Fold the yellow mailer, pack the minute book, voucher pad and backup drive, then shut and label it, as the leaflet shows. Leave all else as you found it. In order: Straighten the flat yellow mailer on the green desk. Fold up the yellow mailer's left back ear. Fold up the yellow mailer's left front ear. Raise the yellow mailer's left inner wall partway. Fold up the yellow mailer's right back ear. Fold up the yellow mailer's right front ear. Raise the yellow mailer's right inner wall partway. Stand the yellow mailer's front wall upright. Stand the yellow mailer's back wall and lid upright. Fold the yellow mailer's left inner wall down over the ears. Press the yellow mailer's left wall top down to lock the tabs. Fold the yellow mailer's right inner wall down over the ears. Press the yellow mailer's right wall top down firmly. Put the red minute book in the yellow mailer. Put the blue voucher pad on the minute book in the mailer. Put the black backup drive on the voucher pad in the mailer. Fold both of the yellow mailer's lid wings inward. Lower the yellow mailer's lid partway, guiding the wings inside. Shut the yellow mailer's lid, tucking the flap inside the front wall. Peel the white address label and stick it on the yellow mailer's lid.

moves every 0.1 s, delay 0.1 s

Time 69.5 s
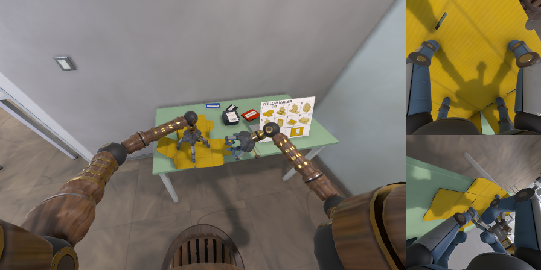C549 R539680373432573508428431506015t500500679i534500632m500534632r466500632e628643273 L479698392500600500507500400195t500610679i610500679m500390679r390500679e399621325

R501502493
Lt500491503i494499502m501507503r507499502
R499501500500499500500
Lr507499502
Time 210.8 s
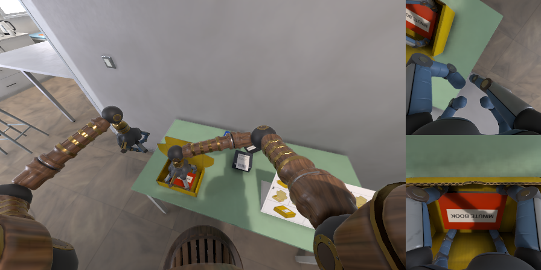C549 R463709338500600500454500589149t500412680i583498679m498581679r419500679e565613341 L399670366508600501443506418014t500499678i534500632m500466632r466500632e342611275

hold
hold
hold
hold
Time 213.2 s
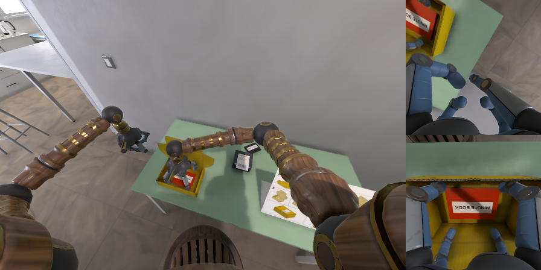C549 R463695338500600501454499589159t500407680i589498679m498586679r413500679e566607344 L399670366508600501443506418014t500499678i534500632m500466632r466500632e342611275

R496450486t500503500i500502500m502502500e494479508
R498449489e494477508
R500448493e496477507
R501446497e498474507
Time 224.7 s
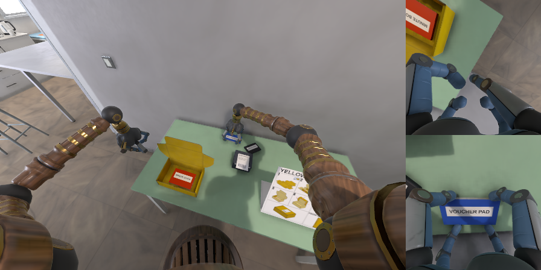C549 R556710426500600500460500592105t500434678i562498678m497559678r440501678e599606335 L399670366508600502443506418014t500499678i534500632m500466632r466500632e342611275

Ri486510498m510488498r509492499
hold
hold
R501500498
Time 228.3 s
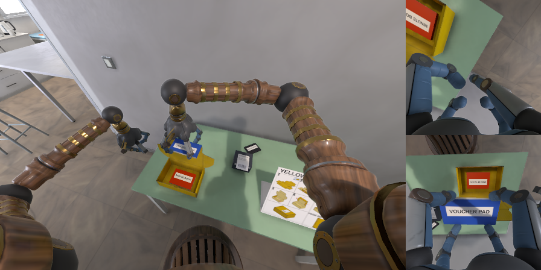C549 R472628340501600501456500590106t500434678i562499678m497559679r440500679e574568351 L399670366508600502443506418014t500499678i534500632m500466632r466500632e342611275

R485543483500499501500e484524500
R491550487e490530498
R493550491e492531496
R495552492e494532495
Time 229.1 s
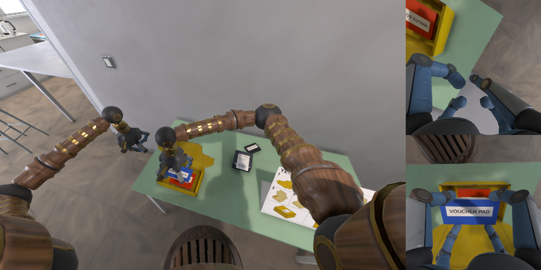C549 R461670329501600500455500589106t500434678i562499678m497559679r440500679e562592349 L399670366508600502443506418014t500499678i534500632m500466632r466500632e342611275

R499521497e498514496
R500509498e499507498
Re500501500
R501499499
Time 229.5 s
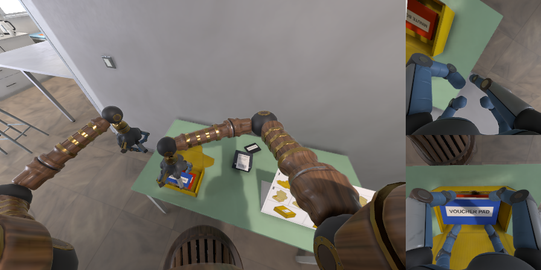C549 R460681328501600500455500589106t500434678i562499678m497559679r440500679e561598347 L399670366508600501443506418014t500499678i534500632m500466632r466500632e342612275

hold
hold
hold
R502501503
R504503508
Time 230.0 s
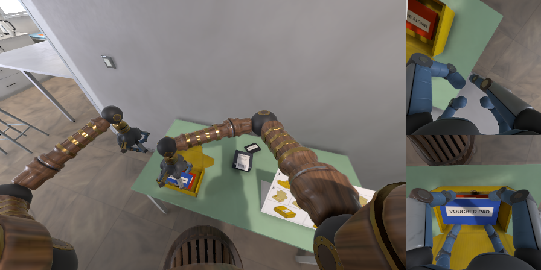C549 R460681328500600500455500589106t500434678i562499678m497559679r440500679e561598348 L399670366508600501443506418014t500499678i534500632m500466632r466500632e342611275

R506507513
R507510517
R507514517
R505517514
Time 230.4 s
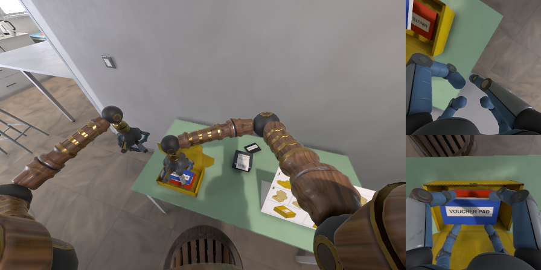C549 R462685335500600500455500589106t500434678i562499678m497559679r440500679e564599347 L399670366508600502443506418014t500499678i534500632m500466632r466500632e342611275

R503523508e500508497
R502527503e498511496
R502529500e497514495
R501527499e497514495
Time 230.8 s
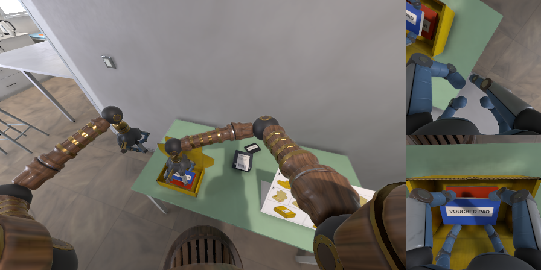C549 R463697338500600500455500589106t500434678i562499678m497559679r440500679e564603345 L399670366508600502443506418014t500499678i534500632m500466632r466500632e342612275

R501520499e497511496
R501513499e498508497
R501507499e499505498
R501503498e499502499
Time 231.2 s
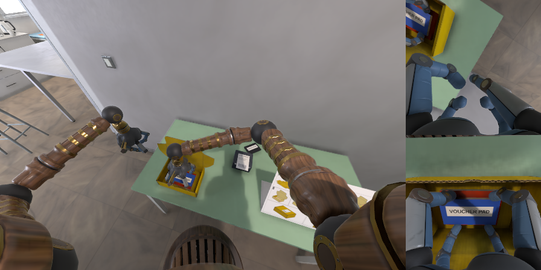C549 R463705338500600500455500589106t500434678i562499678m497559679r440500679e564608344 L399670366508600501443506418014t500499678i534500632m500466632r466500632e342612275

hold
R501501499
hold
hold
R501499499500500500500
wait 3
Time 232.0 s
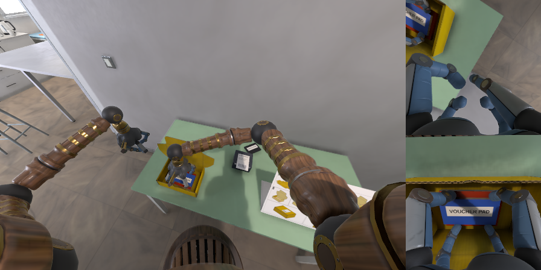C549 R463705338500600501455500589106t500434678i562499678m497559679r440500679e564608343 L399670366508600501443506418014t500499678i534500632m500466632r466500632e342612275

Rt500504500i492504499m504493499r505496499
Rt500501500i499501500m501499500r501499500
Rt500499500i501500500m500501500r499500500
Rt500498500i502501500m501502500r499500500
Rt500498500i502501500m501502500r498499500
Rt500497500i503501500m501503500r497499500
Rt500495500i506501500m502508500r491499500
Rt500496500i506502500m503510500
Rt500499500i504501500m503507500r495500500
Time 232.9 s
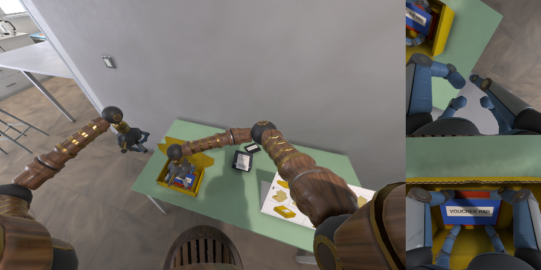C549 R463705338500600500455500589115t500429678i567498678m497564679r435500679e564608344 L399670366508600501443506418014t500499678i534500632m500466632r466500632e342612275

Rt500502500i501501500m502503500
Rt500503500
hold
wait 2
R501496499t500496500i505500500m500504500r495500500
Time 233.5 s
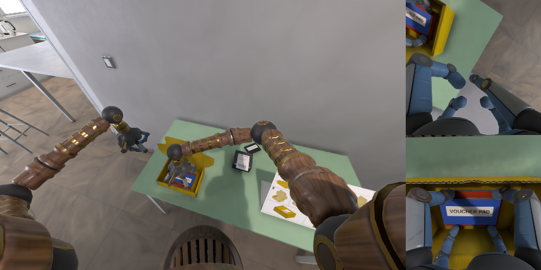C549 R463705338500600500455500589121t500430678i570500678m500570679r430500679e564608344 L399670366508600501443506418014t500499678i534500632m500466632r466500632e342612275

R501491499t500490500i510500500m500510500r490500500
R501480499t500485500i515500500m500515500r485500500
R501470498t500488500i512500500m500513500r488500500
R500461495e500481507
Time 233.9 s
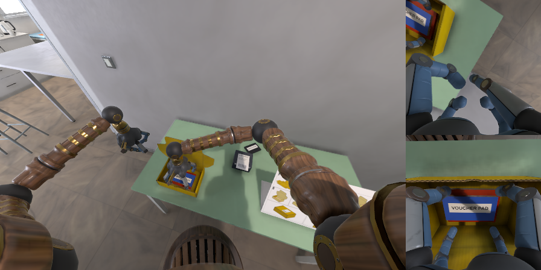C549 R463699338500600501455499589144t500418679i582500679m500582679r418500679e564606344 L399670366508600501443506418014t500499678i534500632m500466632r466500632e342612275

R499456489i503500500e498478508
R499455482499499500500m500501500e497479507
R502457475499498499500e498482506
R507459470500497500500e501483505
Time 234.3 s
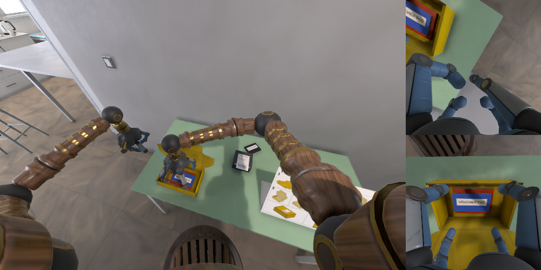C549 R462681332500600500454500589153t500414678i586500679m500587679r414500679e565598347 L399670366508600501443506418014t500499678i534500632m500466632r466500632e342612275

R512460469500496500500e504484504
R517460473499495499500e507482504
R520460480499495499500e510481503
R523461491499495499500e517480502
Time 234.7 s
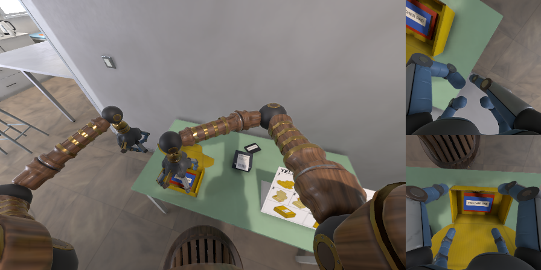C549 R468663321500600501448499586153t500414678i586500679m500587679r414500679e567590349 L399670366508600501443506418014t500499678i534500632m500466632r466500632e342612275

R526460503499495500500e526475501
R528460512499495500500
R530460516500496499500
R530460518500496499500
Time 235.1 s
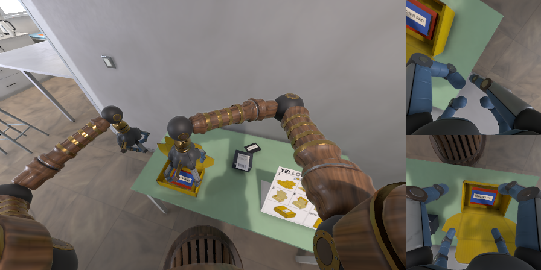C549 R479645323499600500442499582153t500414678i586500679m500587679r414500679e578579349 L399669366508600502443506418014t500499678i534500632m500466632r466500632e342611275

R530461519499495499500
R532465520499495499500
R535470522500495499500e538481488
R539479524500494500500
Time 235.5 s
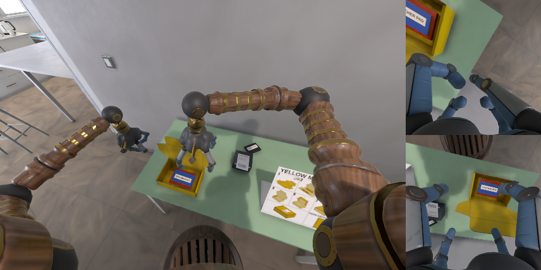C549 R492630331500600500436500577153t500414678i586500679m500587679r414500679e593570346 L399670366508600501443506418014t500499678i534500632m500466632r466500632e342612275

R541489525500493500500
R542501525500494499500
R542509526500494499500
R541518525500494500500e536511477
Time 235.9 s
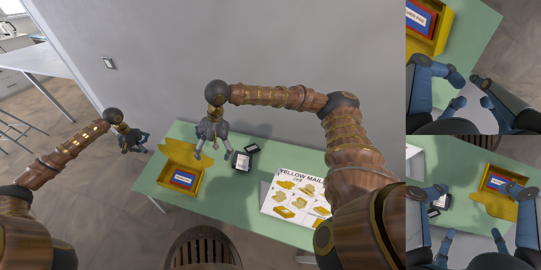C549 R509628343500600500429500570153t500414678i586500679m500587679r414500679e610570338 L399671366508600501443506418014t500499678i534500632m500466632r466500632e342612274

R539523524501494500500
R539526523501494499500
R538526523501494499500
R538527523501494500500e522512479
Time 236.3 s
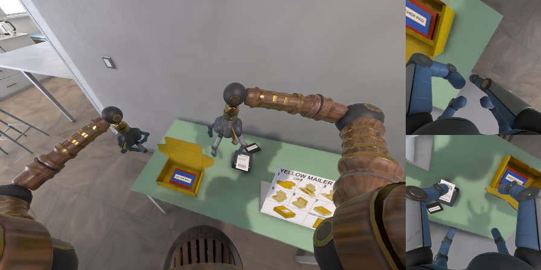C549 R526638354500600499422500563153t500414678i586500679m500587679r414500679e625574328 L398670366508600502443506418014t500499678i534500632m500466632r466500632e342612275

R538527523501494500500e520510480
R538527523501495500500e517511481
R537528523501495499500e515511483
R537528523501494499500e512510485
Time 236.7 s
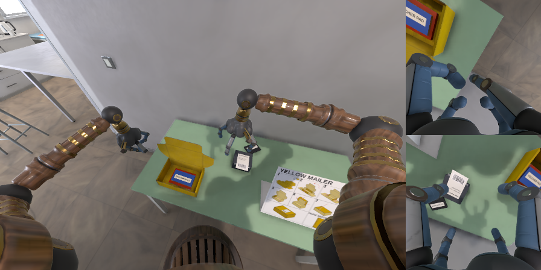C549 R543650364500600500417500556153t500414678i586500679m500587679r414500679e635580318 L398670366508600502443506418014t500499678i534500632m500466632r466500632e342612275

R537527523501494500500e510510486
R537526523501494500500e509509487
R537527522501495500500e507510489
R537527522501495500500e505510491
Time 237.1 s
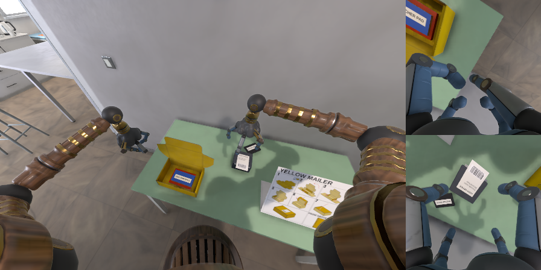C549 R559662375500600500412500547153t500414678i586500679m500587679r414500679e640584311 L398670366508600502443506418014t500499678i534500632m500466632r466500632e342612275

R537527523501494499500e503508494
R538527523501494499500
R537527523501494500500
R536527523501494500500
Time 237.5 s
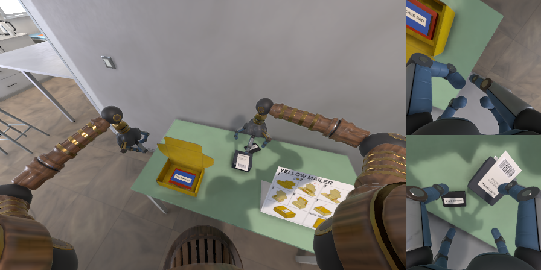C549 R576674385500600499408500539153t500414678i586500679m500587679r414500679e643587307 L398670366508600502443506418014t500499678i534500632m500466632r466500632e342612275

R535527523501495499500
R531529520501496499500e493509505
R525529516501496500500
R517523511501497500500
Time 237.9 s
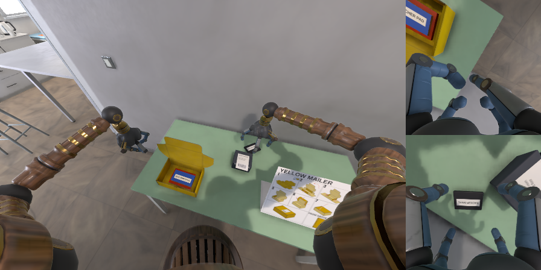C549 R590688394500600499405500532153t500414678i586500679m500587679r414500679e641593306 L398670366508600502443506418014t500499678i534500632m500466632r466500632e341612275

R509516505
R502508502
R500502500501500499500
hold
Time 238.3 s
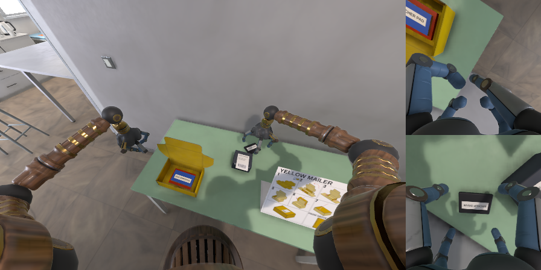C549 R594694397500600500405500530153t500414678i586500679m500587679r414500679e640596307 L398670366508600501443506418014t500499678i534500632m500466632r466500632e341612274

hold
R500505499
R501513499
R501523499
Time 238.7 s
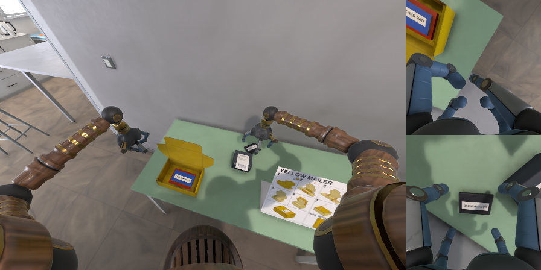C549 R594696397500600500405500530153t500414678i586500679m500587679r414500679e640597307 L398670366508600502443506418014t500499678i534500632m500466632r466500632e342612275

R501529499e491514504
R501528499
R501522499
R500513499
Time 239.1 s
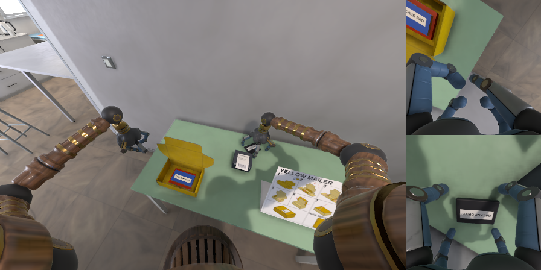C549 R595708397500600500405500530153t500414678i586500679m500587679r414500679e637602307 L398670366508600501443506418014t500499678i534500632m500466632r466500632e342612274

R500506499
Rr499500500
hold
hold
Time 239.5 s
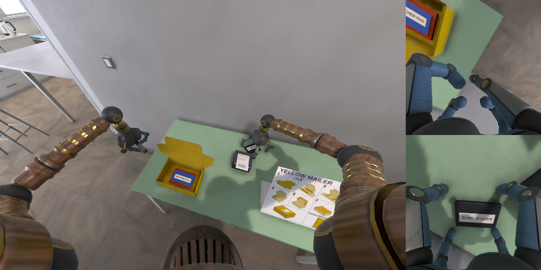C549 R595710397500600500405500530153t500414678i586500679m500587679r414500679e636604307 L398670366508600502443506418014t500499678i534500632m500466632r466500632e342612275

Rt500503500i497500500m500497500r503500500
Rt500509500i491500500m500492500r509500500
Rt500512500i487500500m500488500r512500500
Ri487500500m500488500r513500500
Rt500505500i487500500m500488500r513500500
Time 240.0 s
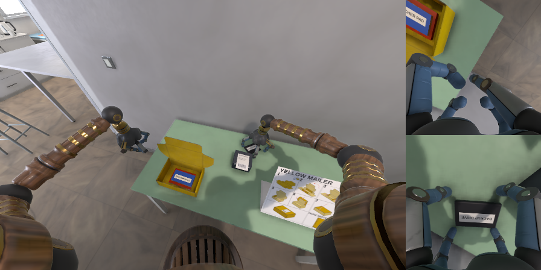C549 R595710397500600500405500530136t500424678i579500678m500580679r421500678e636604307 L398670366508600501443506418014t500499678i534500632m500466632r466500632e342612275

Rt500503500i487500500m500488500r513500500
Rt500504500i488500500m500488500r512500500
Rt500507500i495500500m500489500r505500500
Rt500510500i495500500m500495500r505500500
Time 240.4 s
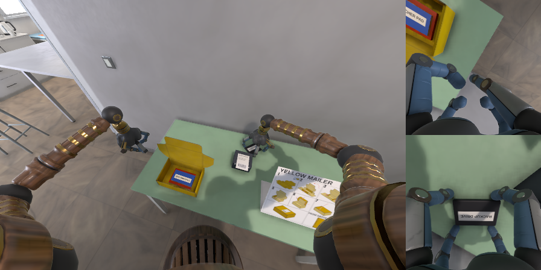C549 R595710398500600500405500530120t500429678i566500678m500568679r434500678e636604307 L398670366508600502443506418014t500499678i534500632m500466632r466500632e342612275

Rt500505500m500500501r504500500
Rt500501500m500496500
Rt500503499i491500499m500489499r510499499
Rt500508499i485501498m500483497r515499498
Rt500509499i484501498m501483498r516499498
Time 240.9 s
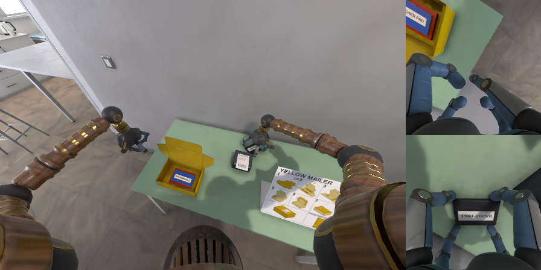C549 R595710398500600500405499530112t500434679i564499678m500566679r436501678e636605307 L398670366508600502443506418014t500499678i534500632m500466632r466500632e342612275

Ri485502498m502487498
Rm503488498
Rm504488498r513498498
Rr513497498
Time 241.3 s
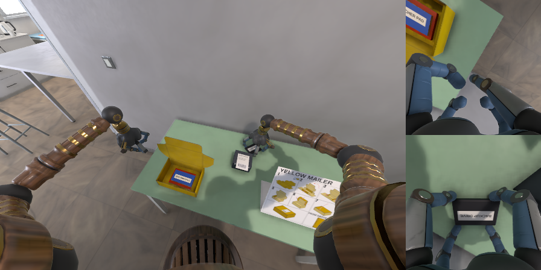C549 R595710397500600500405500530108t500435679i563499678m498562678r438502678e636604307 L398670366508600502443506418014t500499678i534500632m500466632r466500632e342612275

Ri486503498
hold
hold
hold
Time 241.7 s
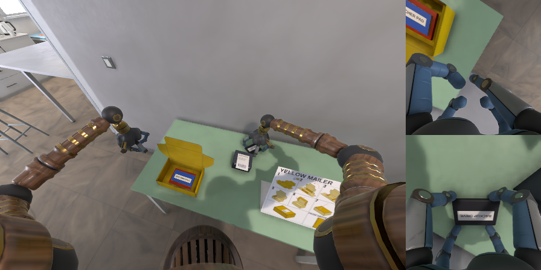C549 R595710397500600500405500530108t500435679i563499678m498562678r438502678e636604307 L398670366508600502443506418014t500499678i534500632m500466632r466500632e342612275

Ri486504498m505488498r513496498
hold
hold
Rm506488498r513495498
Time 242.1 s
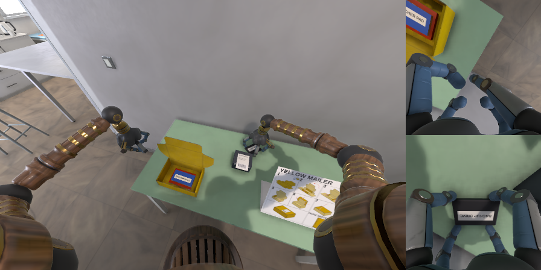C549 R595710397500600500405500530108t500435679i563499678m498562678r438501678e636604307 L398670366508600502443506418014t500499678i534500632m500466632r466500632e342612275

hold
hold
hold
Ri486505498m507488498r513494498
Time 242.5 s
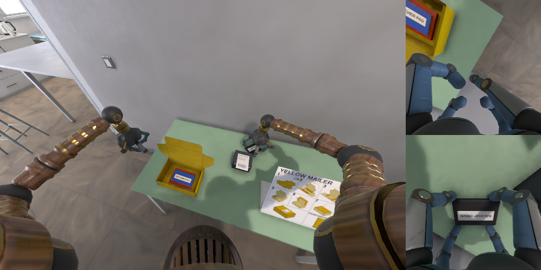C549 R595710397500600500405500530108t500435679i563499678m498562678r438501678e636604307 L398670366508600502443506418014t500499678i534500632m500466632r466500632e342612275

hold
hold
R500500499
R500497499
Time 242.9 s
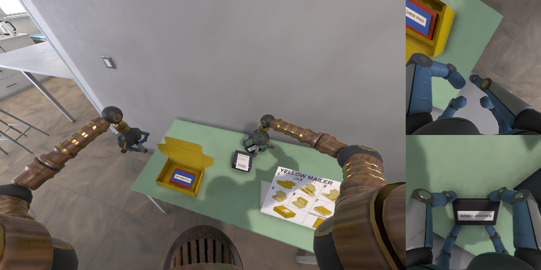C549 R595710397500600500405500530108t500435679i563499678m499562678r438501678e636604307 L398670366508600501443506418014t500499678i534500632m500466632r466500632e342612275

R500490499i486506498m508488498r512493498
R500481500
R499470500e504484504
R496462498e506480503
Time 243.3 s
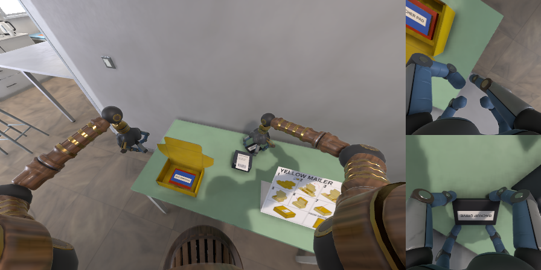C549 R595706397500600500405500530108t500435679i563499678m499562678r438501678e637603307 L398670366508600501443506418014t500499678i534500632m500466632r466500632e341612274

R489458493500502500500e507480501
R482458487500504500500i485507498r512492498e507482500
R475461481500505500500e506485499
R469465476499505501500e503488501
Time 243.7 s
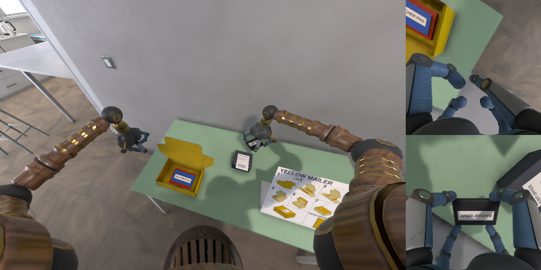C549 R590689395501600501406500533108t500435679i563499678m499562678r438501678e641594306 L398670366508600501443506418014t500499678i534500632m500466632r466500632e341612274

R465468473499506501500e501489503
R464470472499506500500
R464471472499506500500m509489498r512491498
R463470472499507501500
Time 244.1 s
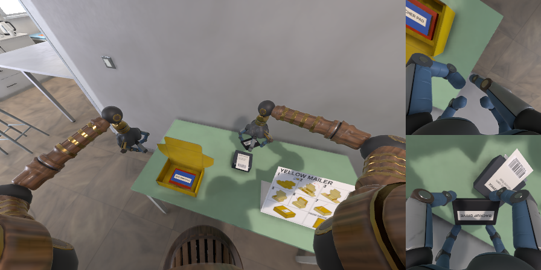C549 R576675384501600501409500541108t500435679i563499679m499562678r438501678e643588305 L398670366508600501443506418014t500499678i534500632m500466632r466500632e341612275

R463470471499507501500e495492509
R463471471499506501500e493490512
R463470472499506500500
R463470472499506500500
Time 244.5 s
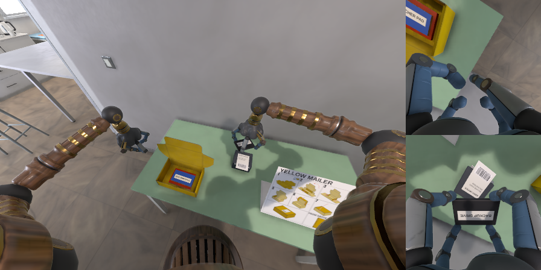C549 R560662372500600501413500550108t500435679i563499679m499562678r438501678e642584308 L398670366508600501443506418014t500499678i534500632m500466632r466500632e342612275

R463470473499506501500
R463471472499507501500i486508497
R464471472500507500500e483488521
R464470472500506500500
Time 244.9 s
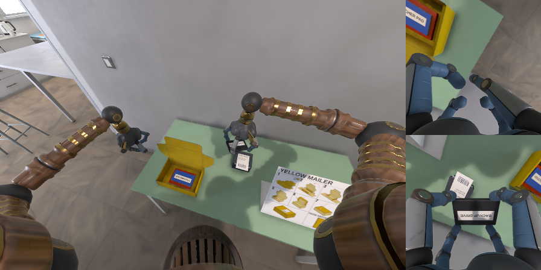C549 R544649360500600501419500559108t500435679i563499679m499562678r438501678e638581315 L398670366508600501443506418014t500499678i534500632m500466632r466500632e342611275

R464470472499506501500
R463471472499506501500
R463472472499506501500e473488525
R463473471499507501500e471485525
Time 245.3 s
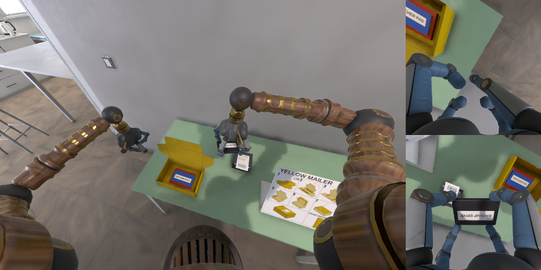C549 R528637349501600501425500566108t500435679i563499678m499562678r438501678e629576324 L398670366508600501443506418014t500499678i534500632m500466632r466500632e342612275

R462478472499507500500e464487527
R459485473499507500500e459492528
R455493478500507501500e454496527
R452500483500507501500e452500525
